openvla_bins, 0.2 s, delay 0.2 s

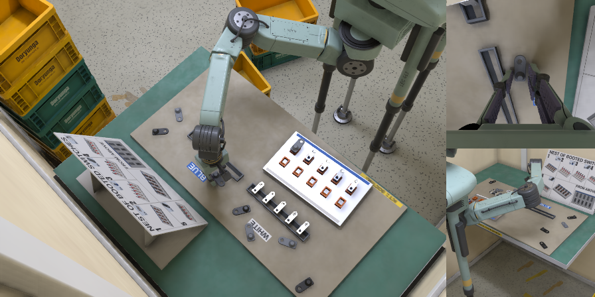R -22 80 1459, 8 43 90, -82 54 -19, 29. Base. Camera 1376, -8 -43 -90

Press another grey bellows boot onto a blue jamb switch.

128 129 130 128 128 128 62 128 128 128
